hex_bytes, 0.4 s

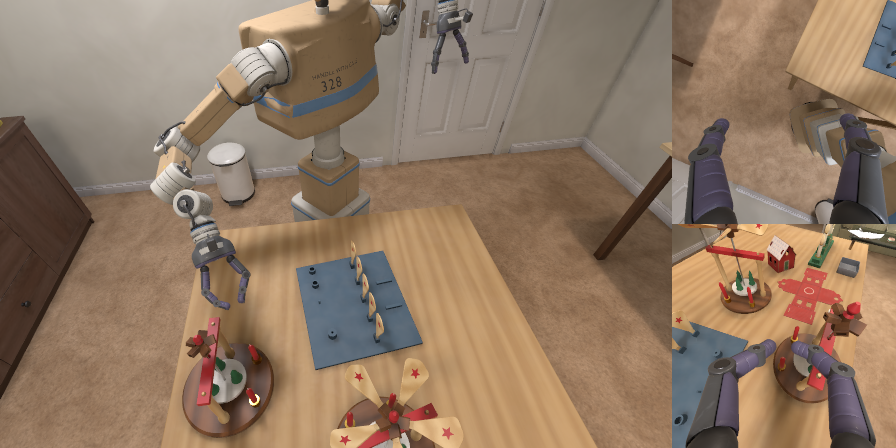R -252 667 422, 39 59 -71, -87 -3 -50, 17, tips 0 -17 145, 0 16 145. L 360 461 1170, 17 94 -30, -83 -3 -56, 126, tips 0 75 146, 0 -74 147. Base. Camera 920, -2 71 70, 100 3 0

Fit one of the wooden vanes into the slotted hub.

74561F7FC7C17FE810D378008008008008008007FF7FC800800800800000800800800800800800800800800
